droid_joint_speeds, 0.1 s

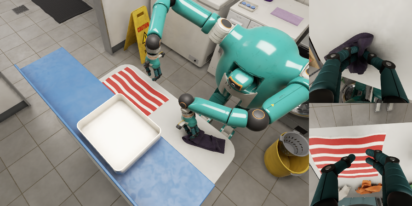R joints 111 101 -101 116 103 -77 -56, 393 -394 973, 0 0 -100, 1 100 0, 24, tips 0 -21 145, 12 20 147, -12 20 147. L joints 99 11 -83 68 -102 100 -20, 463 -32 847, 5 37 -93, -13 -92 -38, 9, tips 0 14 146, 12 -12 147, -12 -14 147. Torso joints 459. Base. Camera 929 112 1809, -41 -37 -83, -69 72 2

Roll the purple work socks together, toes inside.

[0.00, 0.00, 0.00, 0.00, 0.00, 0.00, 0.00, 0.81, 0.000, 0.000, 0.000, 0.000, 0.000, 0.000, 0.000, 0.000, 0.000, 0.00, 0.04, 0.01, 0.05, 0.01, 0.01, 0.01, 1.00, 0.000, -0.020, -0.008, 0.000, 0.022, -0.007, 0.000, 0.019, -0.008, 0.000, 0.000, 0.000, 0.00]
